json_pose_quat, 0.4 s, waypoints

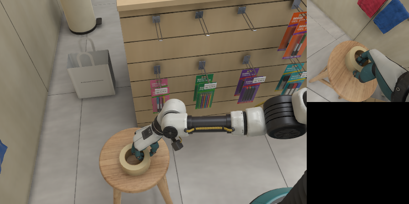R 592 -300 440, 0 0 -100, 97 26 0, 16, tips 15 32 123, 24 63 125, 6 63 124, -10 40 61, -21 40 55. Camera 517 177 1324, 5 -63 -77, -100 -1 -5
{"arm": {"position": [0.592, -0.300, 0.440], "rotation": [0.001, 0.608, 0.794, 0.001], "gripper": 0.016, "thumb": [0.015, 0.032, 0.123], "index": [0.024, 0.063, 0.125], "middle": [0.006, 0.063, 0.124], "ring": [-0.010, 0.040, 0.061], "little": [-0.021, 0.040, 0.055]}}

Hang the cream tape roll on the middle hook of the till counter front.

{"arm": {"position": [0.592, -0.300, 0.449], "gripper": 0.002, "thumb": [0.019, 0.061, 0.111], "index": [0.021, 0.046, 0.119], "middle": [0.005, 0.049, 0.119], "ring": [-0.010, 0.041, 0.058], "little": [-0.021, 0.040, 0.053]}}
